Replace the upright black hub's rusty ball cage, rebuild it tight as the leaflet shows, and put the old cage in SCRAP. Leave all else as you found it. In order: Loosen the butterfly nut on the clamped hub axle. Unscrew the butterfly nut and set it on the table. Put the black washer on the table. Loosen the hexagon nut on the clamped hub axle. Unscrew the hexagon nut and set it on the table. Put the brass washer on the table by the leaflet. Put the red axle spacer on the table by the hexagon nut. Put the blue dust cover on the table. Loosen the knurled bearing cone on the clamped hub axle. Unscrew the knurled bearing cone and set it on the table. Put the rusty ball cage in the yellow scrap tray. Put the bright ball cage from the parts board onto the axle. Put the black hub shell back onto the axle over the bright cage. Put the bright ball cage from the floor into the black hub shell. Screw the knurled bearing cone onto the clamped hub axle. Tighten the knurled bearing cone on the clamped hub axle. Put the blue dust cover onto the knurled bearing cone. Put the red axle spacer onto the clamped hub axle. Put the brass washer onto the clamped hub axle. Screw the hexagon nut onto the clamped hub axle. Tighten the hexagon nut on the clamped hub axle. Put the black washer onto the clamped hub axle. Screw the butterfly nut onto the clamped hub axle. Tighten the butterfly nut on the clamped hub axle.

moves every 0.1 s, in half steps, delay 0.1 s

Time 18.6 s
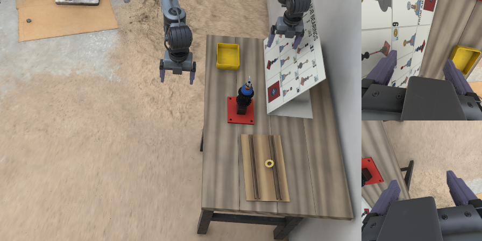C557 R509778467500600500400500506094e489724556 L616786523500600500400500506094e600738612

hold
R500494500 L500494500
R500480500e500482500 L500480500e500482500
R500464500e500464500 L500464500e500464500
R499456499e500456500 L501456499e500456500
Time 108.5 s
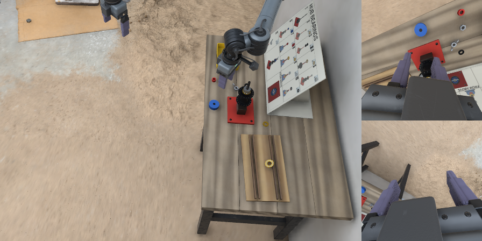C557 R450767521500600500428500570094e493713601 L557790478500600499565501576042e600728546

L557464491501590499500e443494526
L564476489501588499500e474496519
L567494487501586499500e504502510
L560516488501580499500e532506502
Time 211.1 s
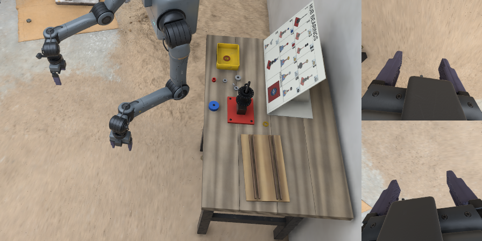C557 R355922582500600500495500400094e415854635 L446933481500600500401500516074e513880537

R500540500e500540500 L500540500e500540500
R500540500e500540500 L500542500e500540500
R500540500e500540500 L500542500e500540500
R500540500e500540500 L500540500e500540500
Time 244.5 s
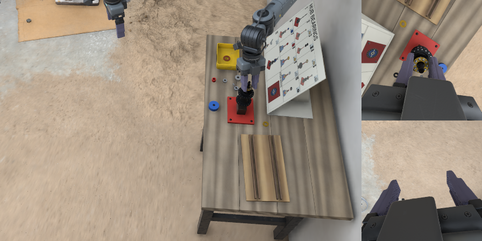C557 R450767522500600500542500409094e479702595 L578794471510595471405500469032e629725556

L500522500
L500516500
hold
hold
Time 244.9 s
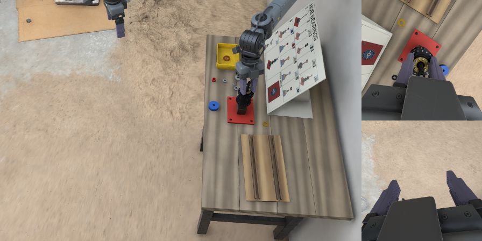C557 R450767522500600500542500409094e479702595 L578797471510595471405500469032e628725556

hold
L500500500500500500510
hold
hold
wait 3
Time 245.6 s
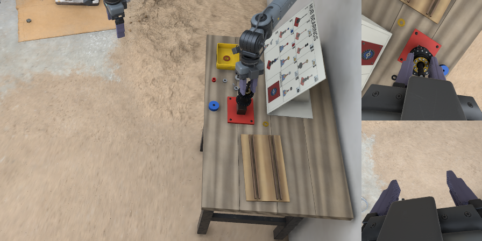C557 R450767522500600500542500409094e479702595 L578797471510595471405500469039e628726556

hold
hold
L500482500
L500462500
L500442500503500500500
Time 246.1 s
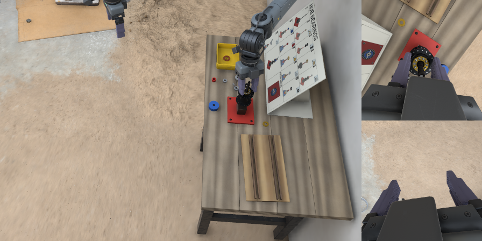C557 R450767522500600500542500409094e479702595 L578796471510595471405500469042e629725556

L500432503504498502500
L500444506504498502500
L501466518506500500500
L501484545507500502500
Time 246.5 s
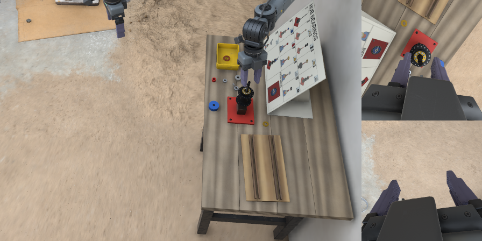C557 R450767522500600500542500409094e479702595 L578783472509596473405500468042e629725558

L500498574508498503500
L501514595511496503500
L501524600511498503500
L501540598511498503500
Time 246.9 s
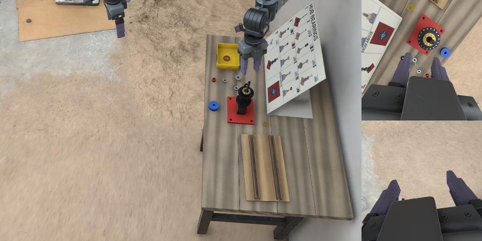C557 R450767522500600500542500409094e479702595 L578782487507598480406500467042e632724567

L501556589513496505500
L499570575513496505500
L498582565513498505500
L498590548510498505500e463502537
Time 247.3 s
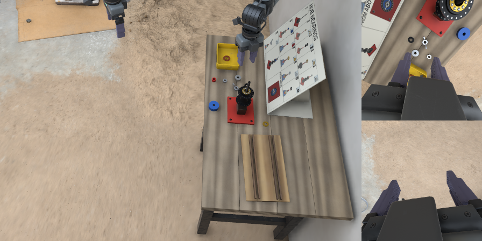C557 R450767522500600500542500409094e479702595 L578796508504599490406500465042e631721582

L500594535510498505500e458506523
L499586523510498505500
L498574516508498503500
L498562507506500503500
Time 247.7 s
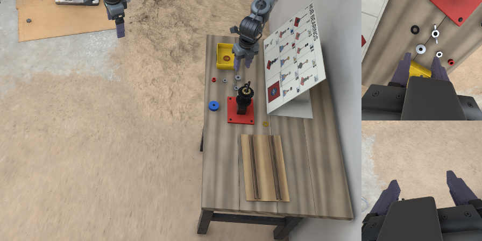C557 R450767522500600500542500409094e479702595 L578813514502600496407500463042e624723585

L500550503504500502500
L501534501
L501520501
L500510500501500501500
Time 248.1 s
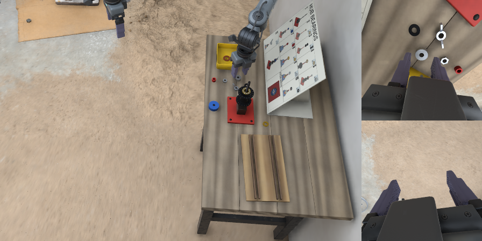C557 R450767522500600500542500409094e479702595 L578825516500600500407500463042e619724583

hold
hold
hold
L503514500
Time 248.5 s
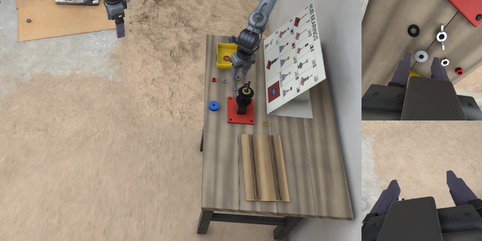C557 R450767522500600500542500409094e479702595 L578826516500600501407500463042e618725582

L503528500
L500528500
L499520499
hold
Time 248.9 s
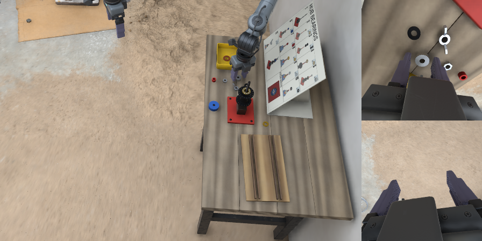C557 R450767522500600500542500409094e479702595 L578830516500600501407500463042e617725580

hold
hold
L500500500500500500460
L500500500500500500460
L500500500500500500460
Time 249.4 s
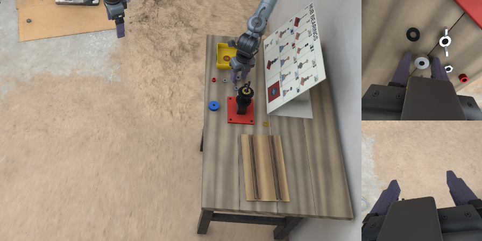C557 R450767522500600500542500409094e479702595 L578832516500600501407500463042e616726580

hold
L500500500500500500471
hold
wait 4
L500482500
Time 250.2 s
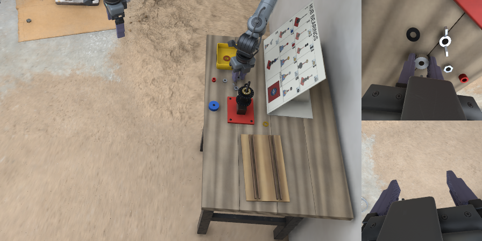C557 R450767522500600500542500409094e479702595 L578832516500600501407500463027e616726580

L500458500500494500500
L499432496500466500500
L499414490499436499500
L500408486500416497500
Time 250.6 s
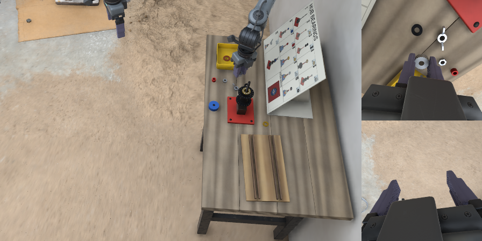C557 R450767522500600500542500409094e479702595 L578821515499600500415500447027e616724585

L501412480501408499500e494496514
L498420474500406500500e503500497
L501426469500406500500e506506483
L498432463500406500500e508510465
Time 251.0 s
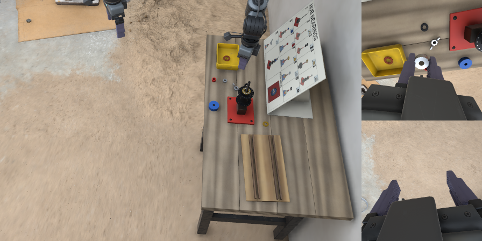C557 R450767522500600500542500409094e479702595 L578802510500600500468500405027e614723589

L500438456501406499500
L499442446501408499500
L499450441500408500500
L499458435499406499500
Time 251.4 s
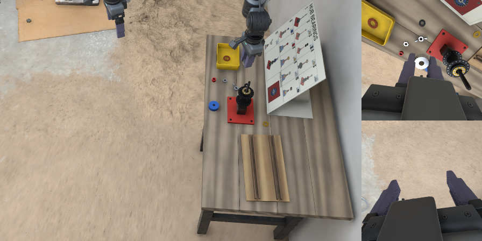C557 R450767522500600500542500409094e479702595 L578788500500600500538501407027e617726578

L498464431501406499500
L500472424501412499500
L498480425500420500500
L498490436500434500500
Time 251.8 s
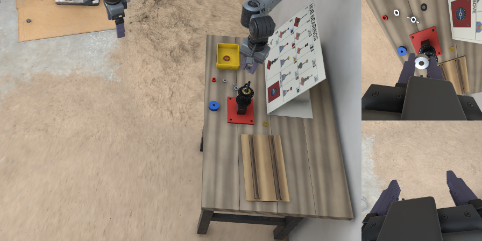C557 R450767521500600500542500409094e479702595 L578781484500600501588500452027e619728558

L499496449499450499500
L501498463499468499500
L501498477500482500500
L502500490500492500500
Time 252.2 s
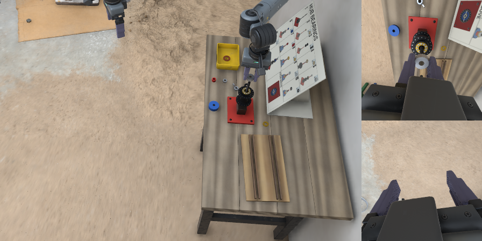C557 R450767522500600500542500409094e479702595 L578780474500600500599500484027e615727547

L500500497
L500500500500500500500
hold
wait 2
L499508501
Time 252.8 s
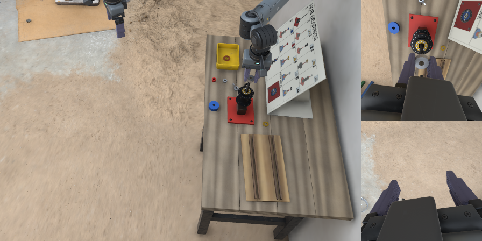C557 R450767522500600500542500409094e479702595 L578780473500600500599500487027e614727546

L499516501
L500520500
L501524499
L500538500
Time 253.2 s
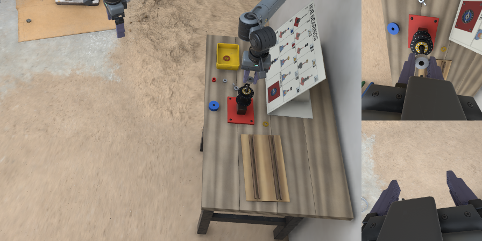C557 R450767522500600500542500409094e479702595 L578783474500600500599500487027e611728547

L500548500
L500546500
L500536500
L500524500
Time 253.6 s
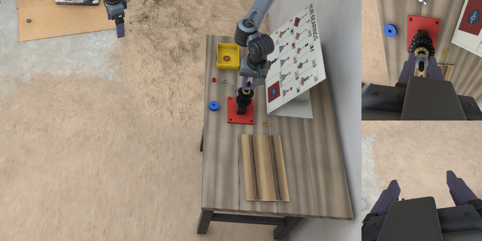C557 R450767522500600500542500409094e479702595 L577792473500600501599500487027e599728552

L499516501
hold
hold
hold
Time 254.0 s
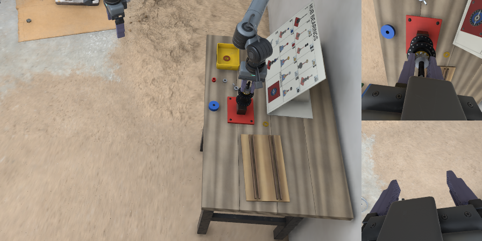C557 R450767522500600500542500409094e479702595 L578796473500600500599500487027e595728553

L500500500500544500500
L500500500500588500500
L500500500500604500500
L500500500500606500500
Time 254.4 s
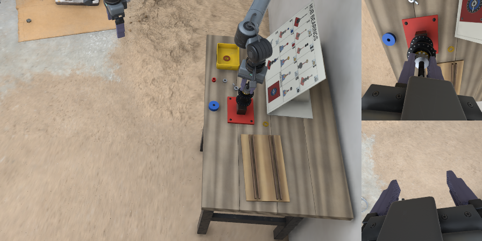C557 R450767522500600500542500409094e479702595 L578796473500600500585500447027e599728555

L500500500500606500500
L500500500500606500500
L500500500500606500500
L500500500500606500500
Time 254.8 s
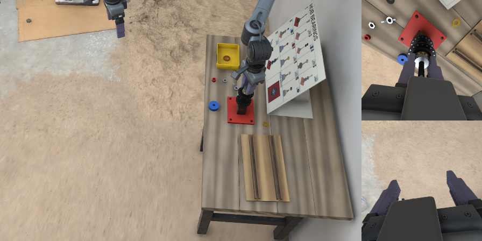C557 R450767522500600500542500409094e479702595 L577796474500600500531500405027e602729558

L500500500500606500500
L500502500500606500500
L500502500500604500500
L500502500500604500500
